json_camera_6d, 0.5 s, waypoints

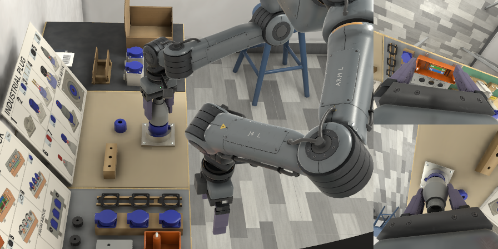R -83 -40 1806, -3 75 66, -87 30 -39, 57. L 60 194 1379, -3 75 66, 21 65 -73, 94. Base. Camera 1271, 3 -75 -66
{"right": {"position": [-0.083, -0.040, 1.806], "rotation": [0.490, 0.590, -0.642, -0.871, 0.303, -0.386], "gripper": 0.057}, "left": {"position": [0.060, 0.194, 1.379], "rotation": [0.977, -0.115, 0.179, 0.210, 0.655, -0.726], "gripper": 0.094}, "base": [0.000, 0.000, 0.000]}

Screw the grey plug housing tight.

{"right": {"position": [-0.083, -0.039, 1.805], "rotation": [-0.512, 0.560, -0.652, -0.859, -0.362, 0.362], "gripper": 0.047}, "left": {"position": [0.061, 0.194, 1.379], "rotation": [0.977, -0.115, 0.178, 0.209, 0.655, -0.726], "gripper": 0.094}, "base": [0.000, 0.000, 0.000]}
